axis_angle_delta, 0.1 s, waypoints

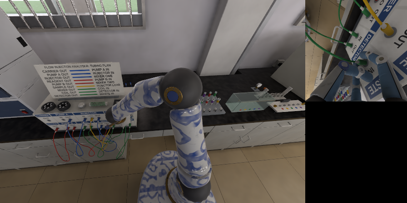R 424 282 143, 46 -1 -89, 89 -3 46, 29, tips 0 28 102, 17 10 147, -17 10 147. Base. Head -5 47. Camera 19 144 747, 68 -6 -73, -9 -100 0

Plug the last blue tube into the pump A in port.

position: -1.5 0.1 4.0; thumb: 0.0 0.0 0.1; index: 0.0 0.0 -0.1; middle: 0.0 0.0 -0.1
base: 0.0 0.0 0.0
head: -0.5 0.0
